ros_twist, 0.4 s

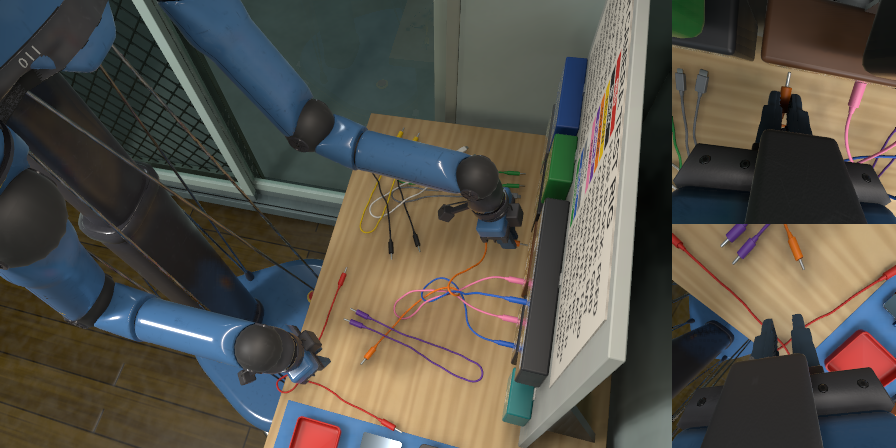R 320 -167 96, 18 23 -95, 78 -63 0, 20. L 628 156 101, 34 0 -94, 1 -100 0, 11. Base. Camera 599 -380 1156, -27 41 -87, 95 28 -16

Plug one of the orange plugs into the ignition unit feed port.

right_twist: {linear: {x: 0.000, y: 0.000, z: 0.000}, angular: {x: 0.00, y: 0.00, z: 0.00}}
right_gripper: {position: 0.020}
left_twist: {linear: {x: 0.005, y: -0.001, z: -0.001}, angular: {x: 0.00, y: 0.00, z: 0.00}}
left_gripper: {position: 0.000}
cmd_vel: {linear: {x: 0.000, y: 0.000}, angular: {z: 0.000}}
